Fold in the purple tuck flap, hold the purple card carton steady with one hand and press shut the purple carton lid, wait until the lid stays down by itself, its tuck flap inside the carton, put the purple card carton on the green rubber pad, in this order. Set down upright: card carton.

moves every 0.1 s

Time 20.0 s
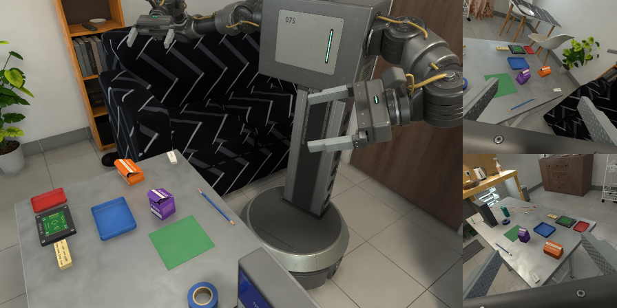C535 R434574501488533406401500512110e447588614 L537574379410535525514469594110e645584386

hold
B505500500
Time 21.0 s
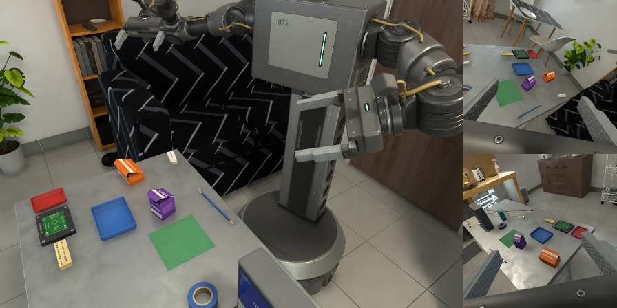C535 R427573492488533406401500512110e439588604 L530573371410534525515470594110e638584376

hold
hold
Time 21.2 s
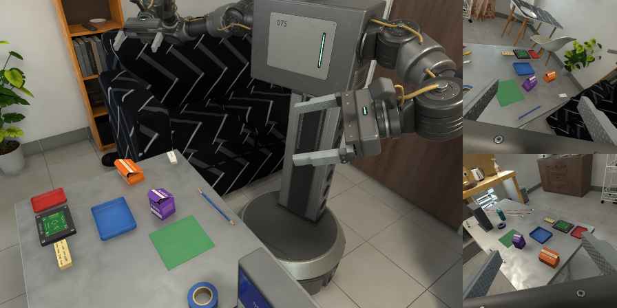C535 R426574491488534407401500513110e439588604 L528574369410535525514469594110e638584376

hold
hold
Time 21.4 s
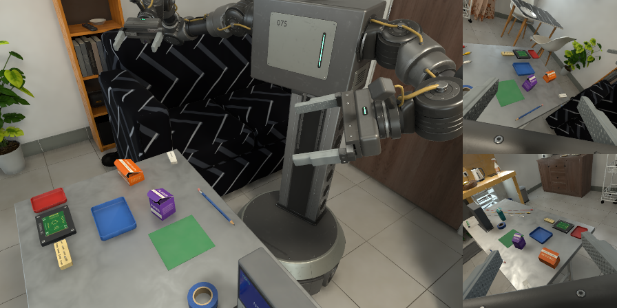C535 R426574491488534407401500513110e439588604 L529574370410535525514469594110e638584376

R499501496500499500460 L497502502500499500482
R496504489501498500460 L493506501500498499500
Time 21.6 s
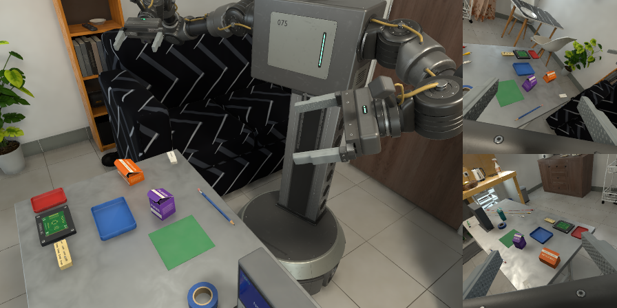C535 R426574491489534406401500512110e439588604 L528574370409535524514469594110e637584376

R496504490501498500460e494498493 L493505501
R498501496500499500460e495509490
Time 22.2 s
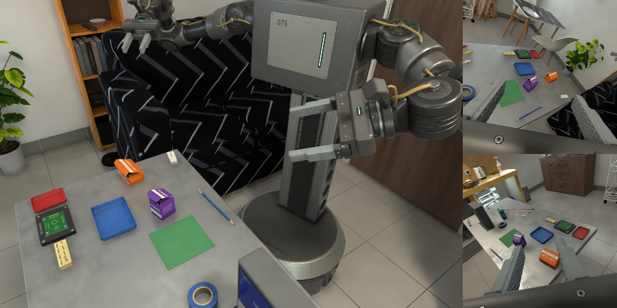C535 R425575489490534406401500510044e436593598 L527575370409535523513469594092e637584376

Re494517481
R498502493501499501460 L495504502499499499490
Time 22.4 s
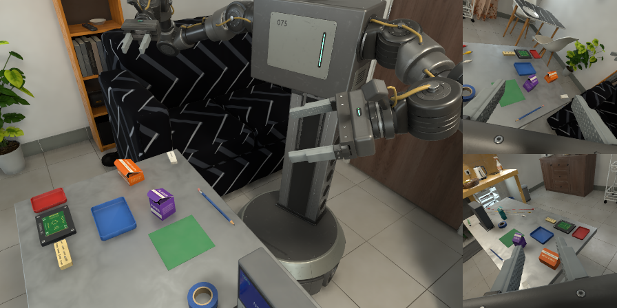C535 R425575489490534406401500510037e435596594 L527576370409536523512469594092e637584376

R494506480502496501460 L486509505499496498500
R493512466503493501470 L476517509499493497500
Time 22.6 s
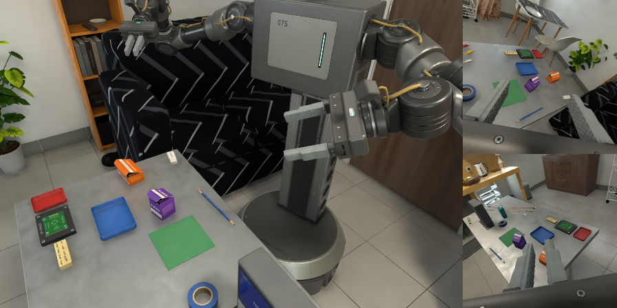C535 R424576484493536407400499507008e433595592 L524578372409537520509470595082e635585376

R495517457503491501500 L468524511498491496500
R503520453503490501500e482491470 L464529513498490495500
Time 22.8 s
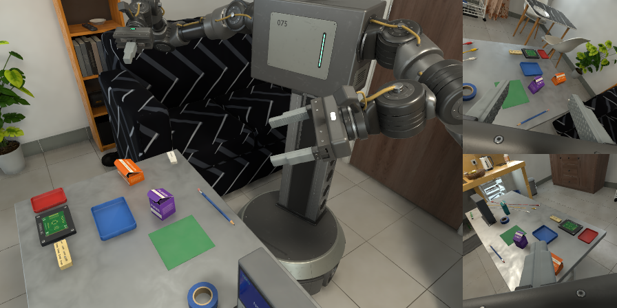C535 R423580475499538407400498501000e430591589 L517583374409540514502471596082e631588376

R512521452503490501500e482504457 L462530514497489495500
R520521452503489501500e484513446 L463530515497488495500
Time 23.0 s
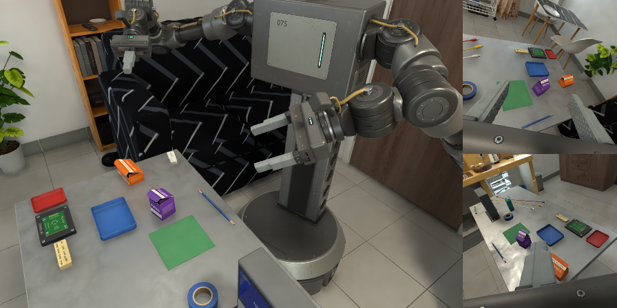C535 R426584466505540408400498494000e426591581 L509589377410543507494473596082e625590376

R524522451504489502500e487517442 L463530516497488495500
R524523451504488502500 L464529516498488495500
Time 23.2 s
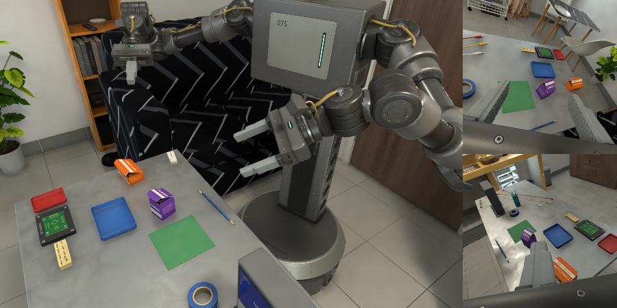C535 R431588456511543410401497486000e424594570 L502595380411547499485475596082e617593376

R522525451505488502500 L464530517498488494500
R518525450505487502500e496507443 L464531517497487494500
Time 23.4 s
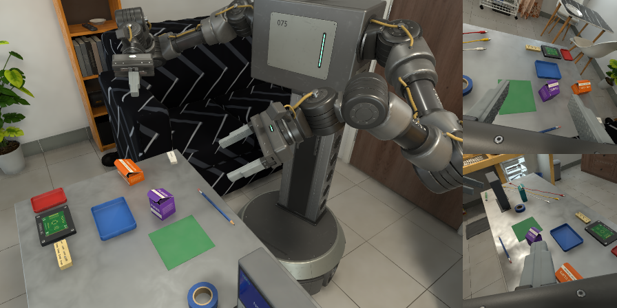C535 R435593446519546413403496477000e422597558 L495601383414550491477477594082e609596376

R514525449505487502500e497500447 L465531517497487494500
R511525449505487502500e499497446 L466532519497486494500
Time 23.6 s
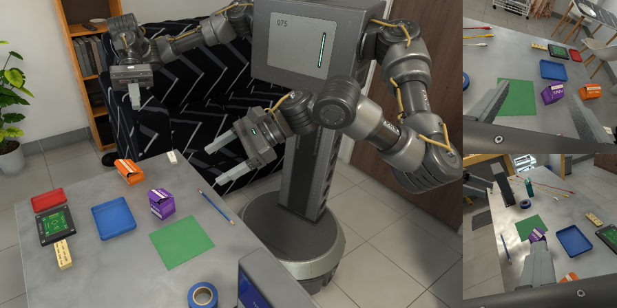C535 R437597439524548416405496470000e422598547 L490605386416552484470479593082e599598378

R510525448505486502500 L467530520497486493500
R510524449505486502500e503488443 L467529521497486493500
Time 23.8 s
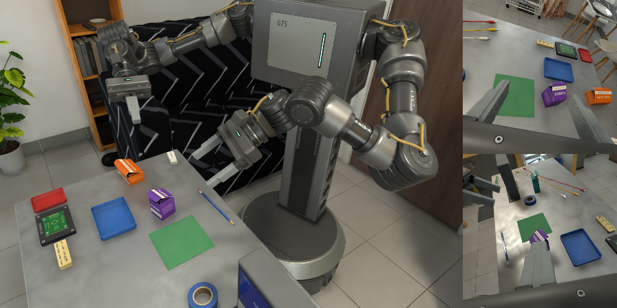C535 R439603426533552421409496459000e422597536 L482613390422556473458484589082e589599381

R509523448505486502500e505480443 L468528522497486493500e442489517
R507522449505486502500e506472442 L469529524497486493500e441476517
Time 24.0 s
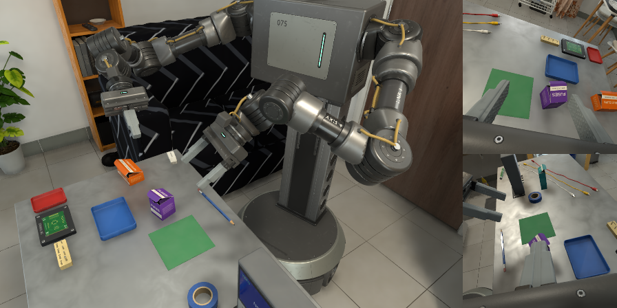C535 R441608416540555427413497450000e423593525 L475618395427559465449487585082e577598384

R506522449505486502500e511467438 L471528524496486494500e439467520
R504523452505486502500 L474527523497486494500e439469527
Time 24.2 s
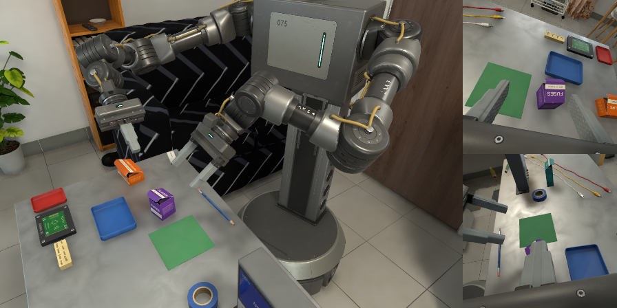C535 R442611408545558432418497443000e425587513 L471623399432561459443491581082e566592388

R503524457505487502500 L478525521497487494500e443476532
R503524463504489502500e531461436 L482522518498489495500e452481533
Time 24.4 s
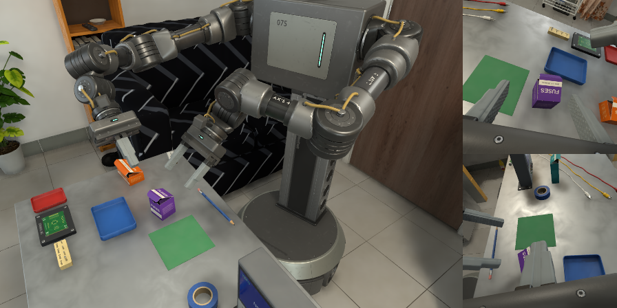C535 R443616400551560438423499436000e429580499 L466628403438562452435494576082e555587394

R503520472503492502500e533465445 L487518515498492496500e464488527
R500516479502495502500e536472451 L491513511499494497500e474491522
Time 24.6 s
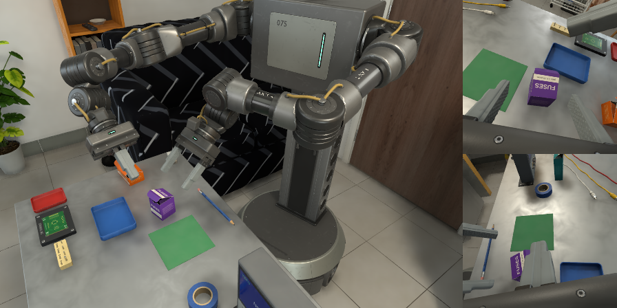C535 R444621393554562444429500430000e436573488 L463632406444563447430498571082e547584399

R499513483502496501500e539481456 L493510510499496497500e481492518
R498510485501497501500e534490465 L494509508500496498500e484494515
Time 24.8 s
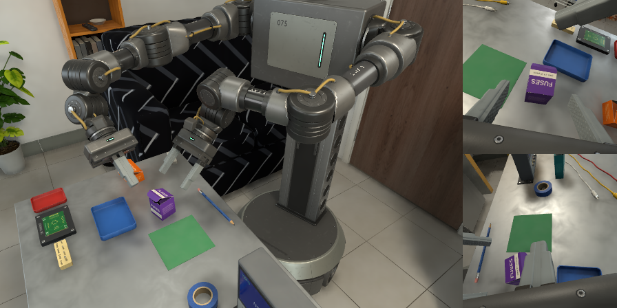C535 R443624390556563446430500428000e444568479 L461634408446564445428500570082e543583403

R499506489501497501500e524498478 L496507505500497499500e489494511
L498504503
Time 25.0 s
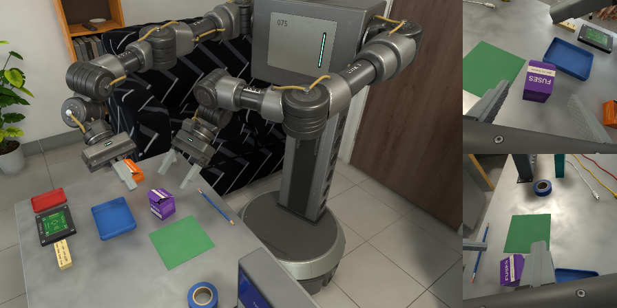C535 R443625388556564448432500427000e449568474 L460636409448564444427500568082e541582406

hold
hold
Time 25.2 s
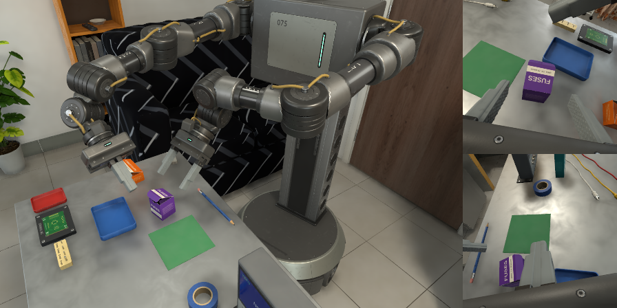C535 R443625388556564448432500427000e450568473 L460636409448564444427500568082e540581406

R500501500
hold
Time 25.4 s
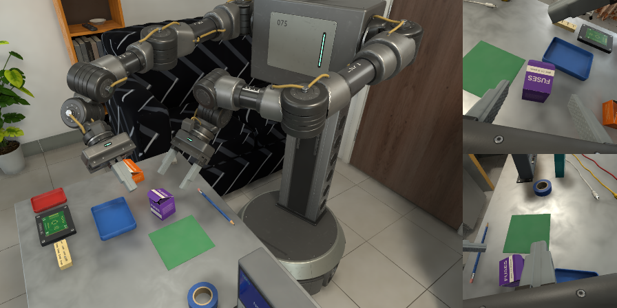C535 R443625388556564448432500427000e450568473 L460636409448564444427500568082e540581406

L500500500
hold
R501501501 L499503499
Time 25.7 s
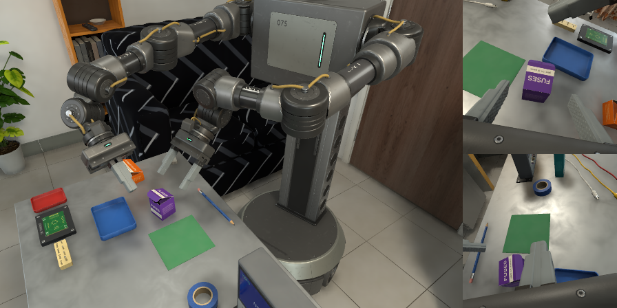C535 R443625388556564447432500427000e450568473 L460636409448564444427500568082e540581406

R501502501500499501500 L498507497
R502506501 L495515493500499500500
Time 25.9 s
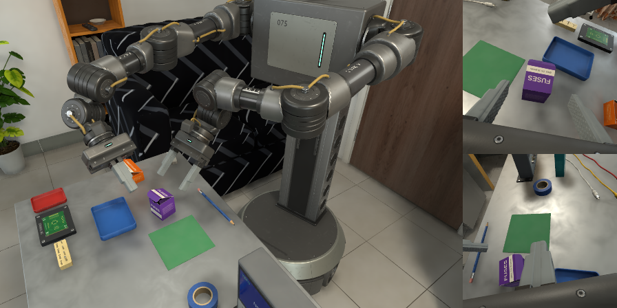C535 R443625388556564448432500427000e450568474 L460637408448564444427500568082e540582406

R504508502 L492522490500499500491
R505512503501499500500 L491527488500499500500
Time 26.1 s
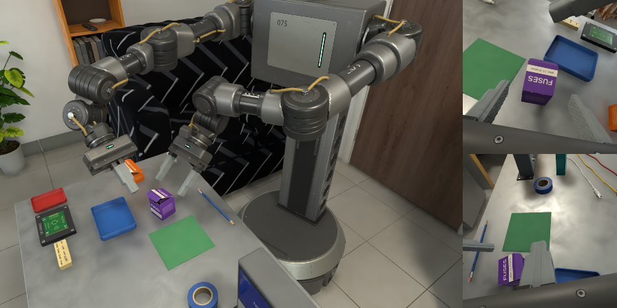C535 R444627388556564448432500426000e449569474 L458641407448564443426500567082e541583406

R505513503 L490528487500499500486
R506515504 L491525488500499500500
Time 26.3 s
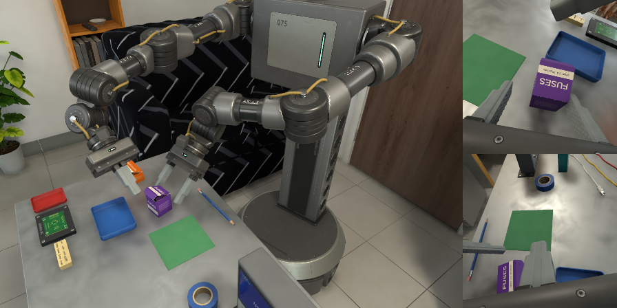C535 R445629389556565449433500426000e449570474 L457645405449564443426500567074e541585406

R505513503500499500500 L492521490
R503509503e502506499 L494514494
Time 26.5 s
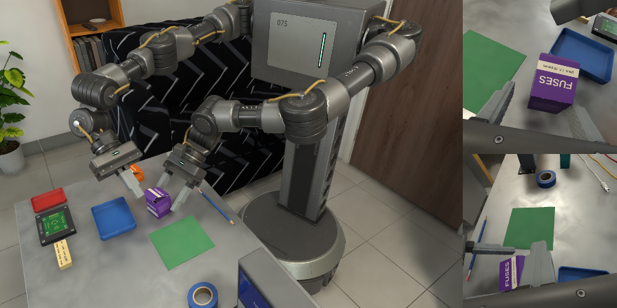C535 R446632389557565449433500426000e449572474 L455651402450564442425500566068e541586407

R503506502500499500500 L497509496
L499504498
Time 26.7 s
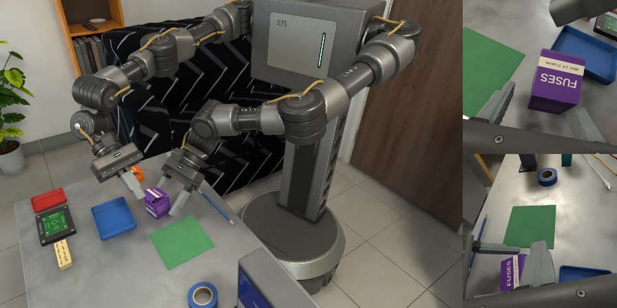C535 R446634390557565450434500425000e450573474 L454653401449564443425500566068e541586407

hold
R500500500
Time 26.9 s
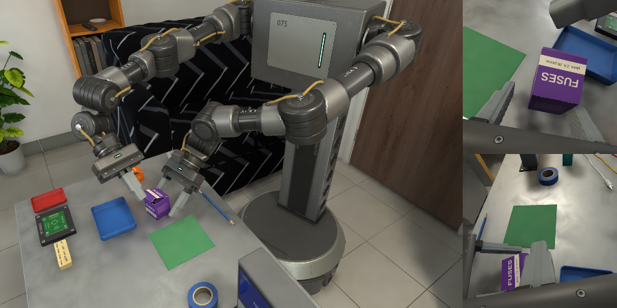C535 R447634390557565450434500425000e450573474 L454653401449564443425500566068e541587407

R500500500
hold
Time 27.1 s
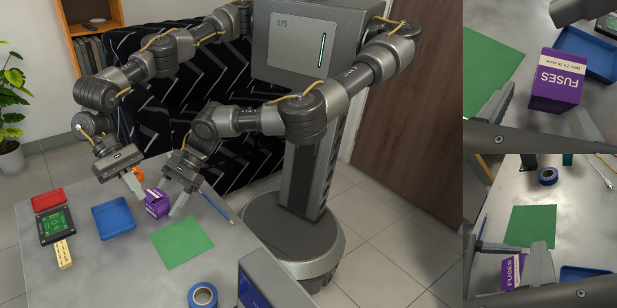C535 R447634390557565450434500425000e450573474 L454653401449564443425500566068e541587407

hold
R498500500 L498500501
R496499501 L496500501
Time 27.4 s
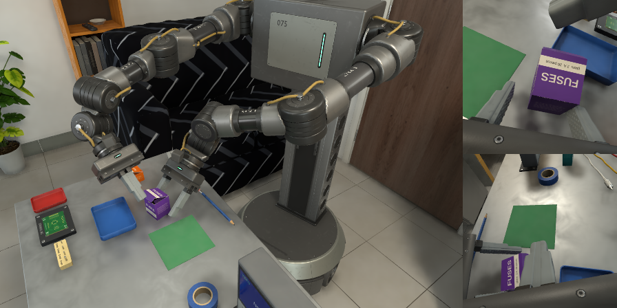C535 R446634390557565450434500425000e450573474 L454653401449564443425500566068e541586407

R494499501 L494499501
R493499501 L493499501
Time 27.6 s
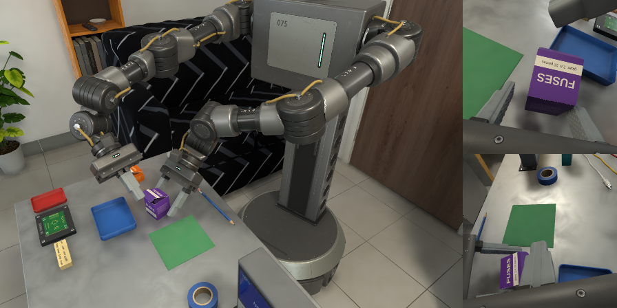C535 R445634390557565450434500425000e450573474 L452653401449564443425500566068e540586408

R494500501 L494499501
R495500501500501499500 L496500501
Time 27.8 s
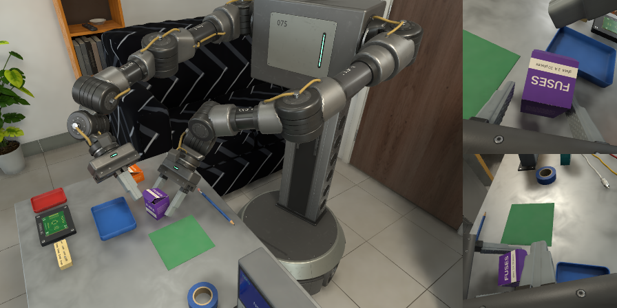C535 R444634390557565450434500425000e450573474 L451653401449564443425500566068e539586409

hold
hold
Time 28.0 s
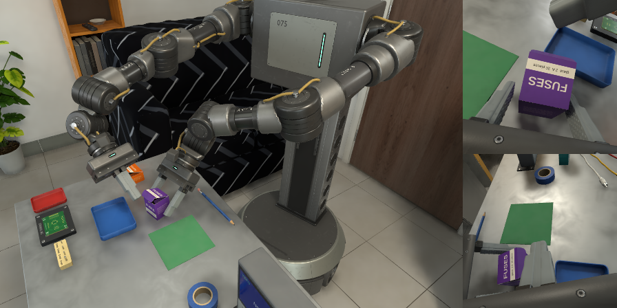C535 R443634390557564449433501425000e449573474 L451653401449564443425500566068e539586410

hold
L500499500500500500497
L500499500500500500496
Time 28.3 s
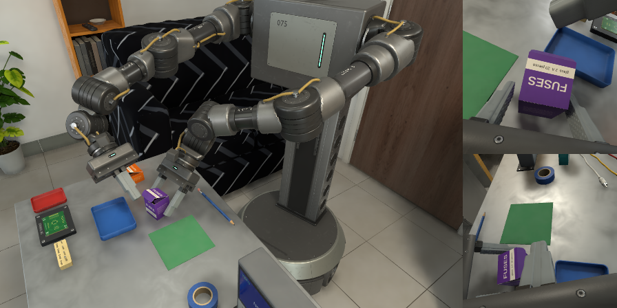C535 R443634390557564449433501426000e449573474 L451653401449564443425500566068e539586410

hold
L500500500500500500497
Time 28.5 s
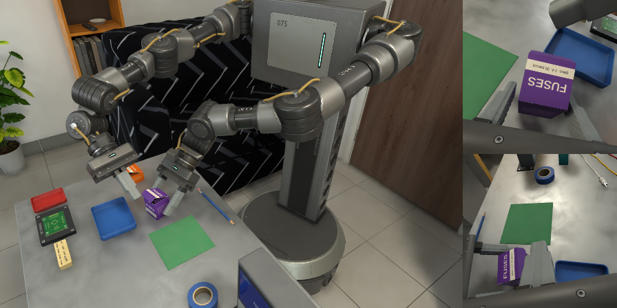C535 R443634390557564449433501426000e449573474 L450653401449564443425500566064e539586410

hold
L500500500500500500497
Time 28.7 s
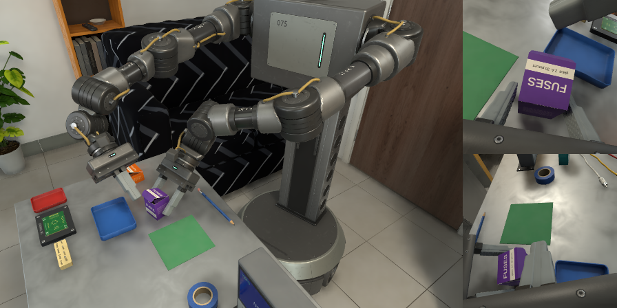C535 R443634390557564449433501426000e449573474 L450653401449564443425500566061e539586410

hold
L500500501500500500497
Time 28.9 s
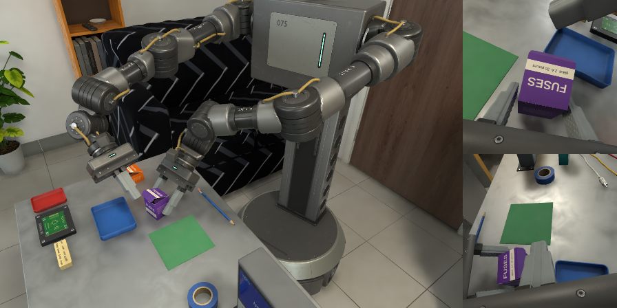C535 R443634390557564449433501426000e449573474 L450653401449564443425500566058e539586410

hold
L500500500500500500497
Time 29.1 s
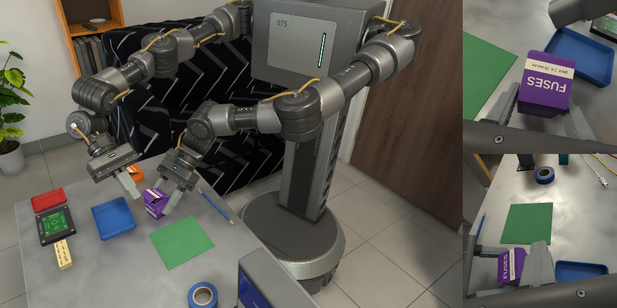C535 R443634390557564449433501426000e449573474 L450653401449564443425500566055e539586410

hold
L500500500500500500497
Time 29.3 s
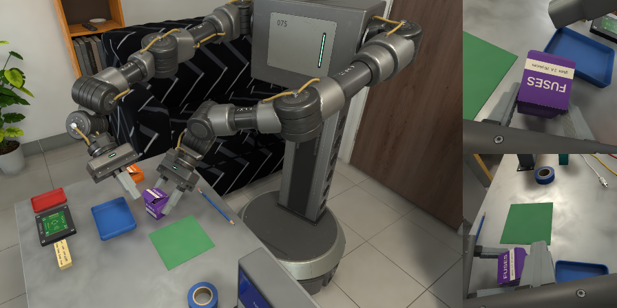C535 R443634390557564449433501426000e449573474 L450653401449564443425500566052e539586410

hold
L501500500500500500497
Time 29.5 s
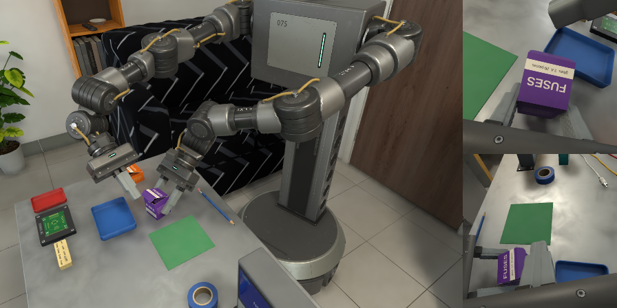C535 R443634390557564449433501426000e449573474 L450653401449564443425500566049e539586410

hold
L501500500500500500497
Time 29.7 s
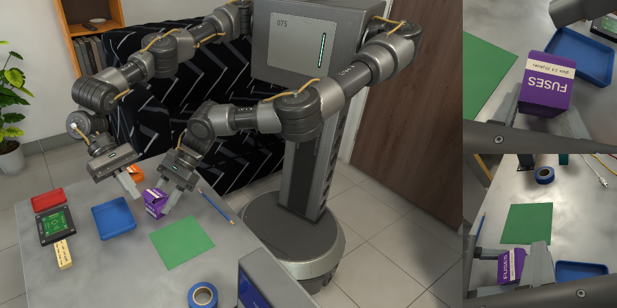C535 R443634390557564449433501426000e449573474 L450653401449564443425500566046e539586410

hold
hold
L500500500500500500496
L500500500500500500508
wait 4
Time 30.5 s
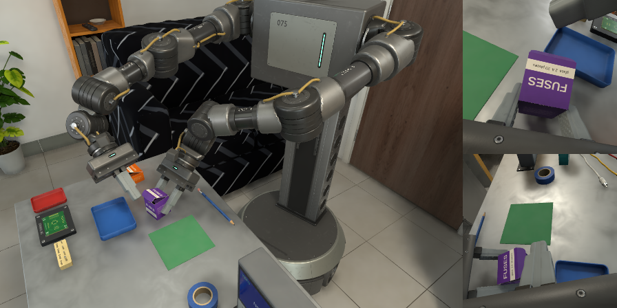C535 R443634390557564449433501426000e449573474 L451653401449564443425500566046e539586410

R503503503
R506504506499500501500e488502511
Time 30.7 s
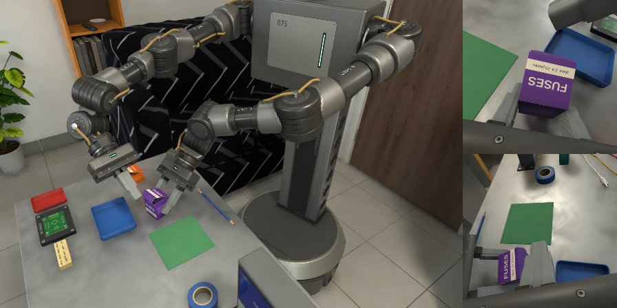C535 R444635391557564449433501426000e449573474 L451653401449564443425500566046e539586410

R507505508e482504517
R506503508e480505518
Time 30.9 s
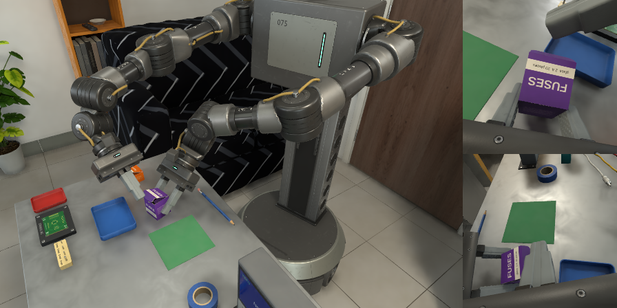C535 R445635392557564449433499426000e446574478 L451653401449564443425500566046e539586410

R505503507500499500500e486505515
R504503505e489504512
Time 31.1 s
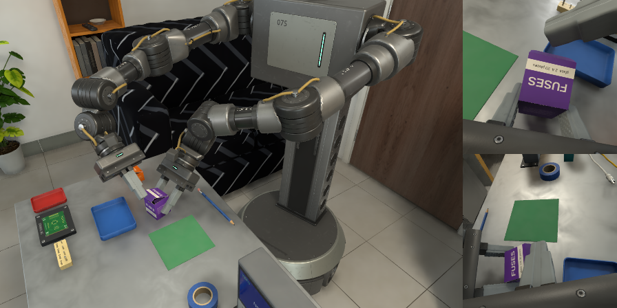C535 R446636394557564449434499425000e443575481 L450653401449564443425500566046e539586410

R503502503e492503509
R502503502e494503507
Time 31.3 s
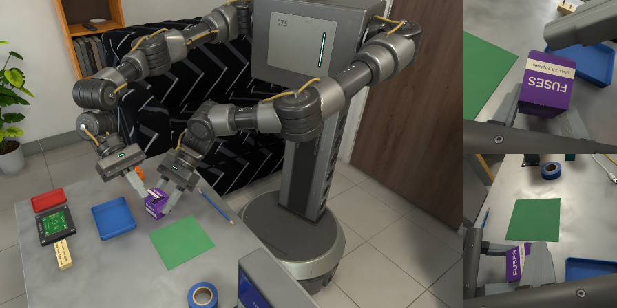C535 R447637394557564449434499425000e441576483 L451653401449564443425500566046e539586410

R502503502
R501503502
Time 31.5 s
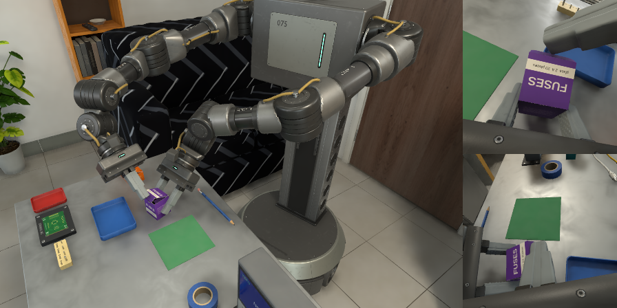C535 R447637394557564449434499425000e440577484 L451653401449564443425500566046e539586410

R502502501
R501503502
